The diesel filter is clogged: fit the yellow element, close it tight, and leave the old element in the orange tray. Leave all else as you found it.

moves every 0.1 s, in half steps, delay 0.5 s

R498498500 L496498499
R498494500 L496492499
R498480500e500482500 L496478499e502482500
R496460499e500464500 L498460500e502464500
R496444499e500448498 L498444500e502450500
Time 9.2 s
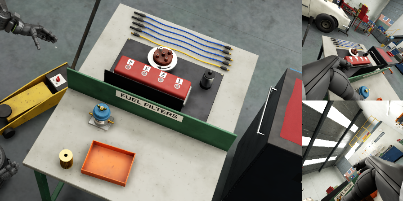C558 R407909422551483584575460447081t513490603i518589604m503590605r489590602l476588586e294930393 L435859531569536437446468422081t513510603i518411604m503411605r489410602l476412586e357849604

R496438499e500442498 L496438501e502446500
R498444500e502442500 L496444501e502444500
R498458500e502454502 L496458499e500452500
Le500468500
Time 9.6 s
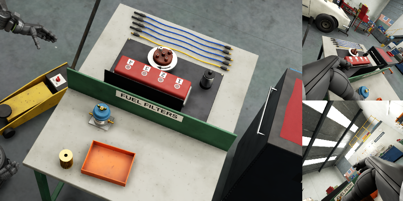C558 R407906422551483584575460447081t513490603i518589604m503590605r489590602l476588586e294928392 L435856531569536437446468422081t513510603i518411604m503411605r489410602l476412586e357847604

hold
hold
hold
hold
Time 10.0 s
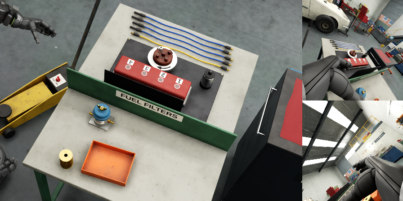C558 R407898422551483584575460447081t513490603i518589604m503590605r489590602l476588586e294919392 L435848531569536437446468422081t513510603i518411604m503411605r489410602l476412586e357838604

L498498502 B503500501
B511501505
B522501510
B533502516
B543503520
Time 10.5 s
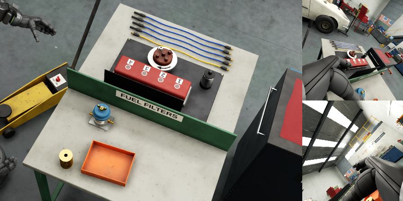C558 R407897422551483584575460447081t513490603i518589604m503590605r489590602l476588586e294917393 L435847531569536437446468422081t513510603i518411604m503411605r489410602l476412586e357836604

B550504523
B554504525
B556504525
B554504525
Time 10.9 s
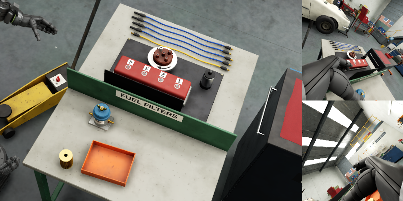C558 R412896422550483585575460448081t513490603i518589604m503590605r489590602l476588586e304917390 L438846532570535438447468421081t513510603i518411604m503411605r489410602l476412586e361836603

B550504523
B543503520
B534502515
B523501511
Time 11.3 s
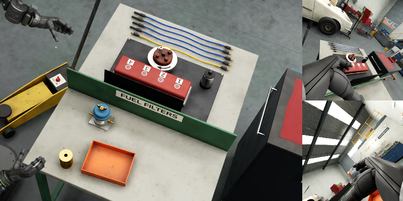C558 R439897423544483588579460453081t513490603i518589604m503590605r489590602l476588586e333917383 L458847534574536443453468418081t513510603i518411604m503411605r489410602l476412586e375836600

B511501505
hold
hold
hold
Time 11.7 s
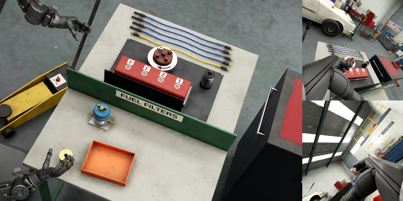C558 R465897426537483591582460459081t513490603i518589604m503590605r489590602l476588586e357917380 L476847538578536449459468415081t513510603i518411604m503411605r489410602l476412586e385836598

hold
hold
hold
hold
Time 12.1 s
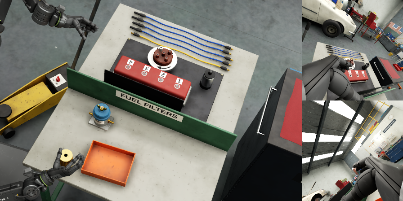C558 R467897427536483592582460460081t513490603i518589604m503590605r489590602l476588586e361917379 L476847539578536449459468414081t513510603i518411604m503411605r489410602l476412586e387836598

hold
Lt501500500i500499500
Lt520487502i501492497m500496499r500499500
Lt544462495i502484491m500486497r499492497l499498499
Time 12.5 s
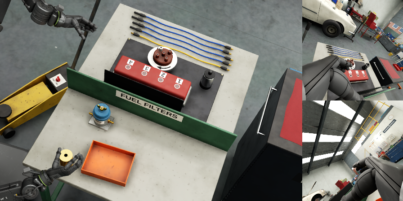C558 R467897427537483592582460460081t513490603i518589604m503590605r489590602l476588586e361917379 L477847539578536449459468414081t513510603i518411604m503411605r489410602l476412586e387836598

Lt548438479i504471480m500471489r498483492l496496497
Lt524426464i504474479m500472487r497479489l493490492
Lt494438465i503484486m500480488r497479485l491485485
Lm500491492l494489489
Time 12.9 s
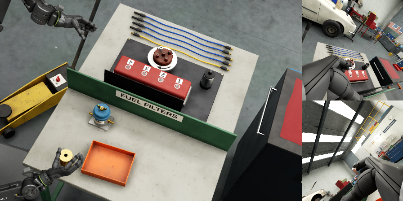C558 R467897427537483592582460460081t513490603i518589604m503590605r489590602l476588586e361917379 L477847539578536449459468414081t514510604i518411604m503410605r489410602l476412586e387836598

Lt487486493m500494494r499495496l497496496
Lt495499502i500505505m500508506r500503503l499498498
Lt493505508i501511510m501553518r501531517l501510507
Lt488511512i502518514m501587494r504572506l507545512
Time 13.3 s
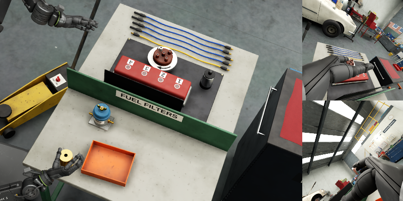C558 R467897427537483592582460460081t513490603i518589604m503590605r489590602l476588586e361917379 L477847539578536449459468414038t564430571i522382584m503378592r486387590l470404580e387836598

Lt481515511i502520513m501576457r506580469l513567489
Lt483512507i501514508r505551449l511553464
Lt488506502i500508504r502515459l509522461
Lt496503501i500505502l503502479
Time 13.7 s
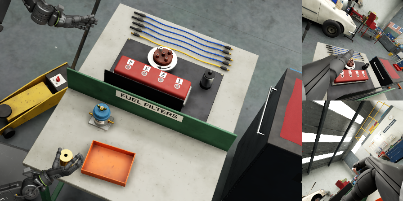C558 R467897427537483592582460460081t513490603i518589604m503590605r489590602l476588586e361917379 L477847539578536449459468414023t551417566i522383586m503380594r486384589l467399575e387836598

Lt499502500i500503501m500500495r500499495
R500500504499506504500 L500504496501508503500m500499496l500500497
R510500523494524515500 L508518486506528513500t500502500r500500499
R518498542488538530500 L518534477510550523500l500500499
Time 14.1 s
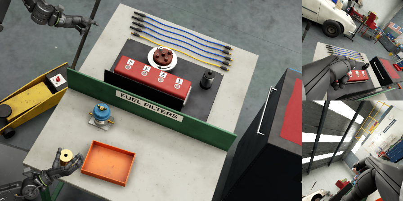C558 R467897427537483592582460460081t513490603i518589604m503590605r489590602l476588586e361917379 L477847539578536449459468414000t530431579i525404600m504467561r492469559l481469559e387836598

R526492553480542546500 L523542470515568527500
R528484559473534556500 L526546467516578526500
R533476558465514561500 L525544465518584520500
R534472555460494562500 L526542463520586514500
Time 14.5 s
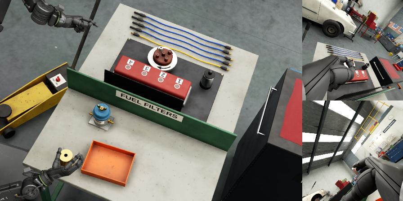C558 R468897427538484591582461459081t513490603i518589604m503590605r489590602l476588586e360918380 L477848539577537448458468415000t528434579i524408602m504466554r492468550l481469546e387836598

R536474551459474559500 L523538464523586507500
R536478549460458553500 L520536465523586503500
R539482552461446545500e628324450 L518536466523586496500e598642460
R545488561465436533500 L515536467523586492500e589604456
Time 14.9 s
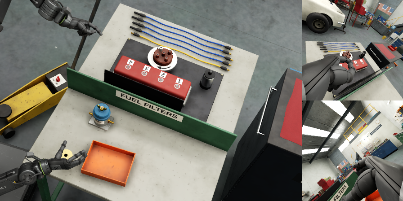C558 R473896436557504582580475446081t513490603i518589604m503590605r489590602l476588586e365918382 L480855534549551429436466431000t528435579i524408602m504466554r492468549l481469546e390839599

R554502575469432524500e624362530 L514536465524586488500e575556457
R563516590473432513500 L512534464526586484500e568528458
R569536603479438504500 L512534464525586480500e563510461
R569554614483448500500 L513534467526584478500e561500460
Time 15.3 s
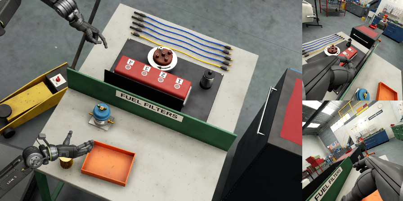C558 R479894446535539585594493465081t513490603i518589604m503590605r489590602l476588586e386895369 L483862528508562422411469467000t528435579i524408602m504466554r492468549l481469546e403859596

R565568617484460496500 L514534469525582475500e559492459
R559572612487472495500 L514536471526582474500e558486458
R548568597489482496500 L513538468526580472500e556480458
R535556574491490496500 L513540467529580471500e555476455
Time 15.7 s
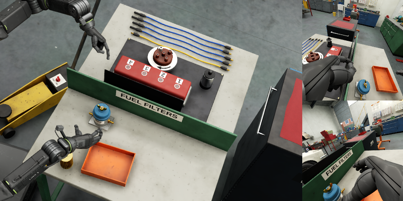C558 R487897460498555583600501501081t513490603i518589604m503590605r489590602l476588586e404878377 L485868523478572434403477507000t528435579i524408602m504466554r492468549l481469546e414866590

R521536545 L512544464529580471500e553470454
L514550460532578470500e552468452
L515560457535576471500e551468447
L516570448540574471500e554468440
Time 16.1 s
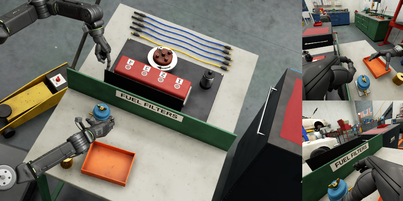C558 R495907475484561578598501520081t513490603i518589604m503590605r489590602l476588586e416881400 L487874520465582455410485542000t528435579i524408602m504466554r492468549l481469546e423864584

Re501500507 L518584438545568473500e557464428
Re502498505 L519592432551558475500e558462420
L518590434551540480500e553458416
L514576443545522486500e544466423
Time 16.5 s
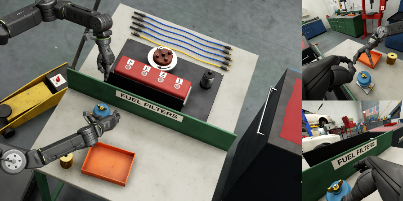C558 R499913483482564575597500523081t513490603i518589604m503590605r489590602l476588586e418882409 L490883514467593488437487576000t528435579i524408602m504466554r492468549l481469546e430859577

L508550464530508490500e528474447
Le517490468
hold
hold
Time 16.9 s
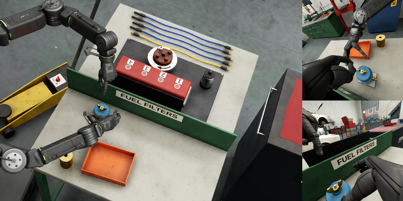C558 R499913483482564575597500523081t513490603i518589604m503590605r489590602l476588586e418882409 L493895507478596517460475588000t528435579i524408602m504466554r492468549l481469546e439854566

R496498500
hold
L497498497
hold
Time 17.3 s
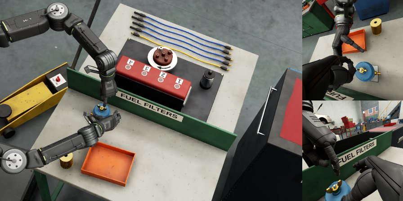C558 R499913483482564575597500523081t513490603i518589604m503590605r489590602l476588586e418881409 L495903502485593534464463586000t528435579i524408602m504466554r492468549l481469546e442850560

R494496498 L495498496
R493496497 L493496495
hold
hold
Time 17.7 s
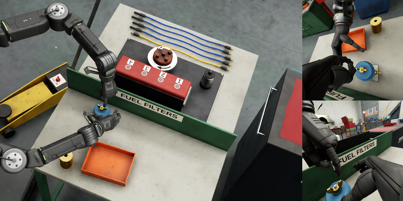C558 R499913483482564575597500523081t513490603i518589604m503590605r489590602l476588586e418881409 L495903502485593534464463585000t528435579i524408602m504466554r492468549l481469546e442851559

L496498499
hold
hold
R488520514
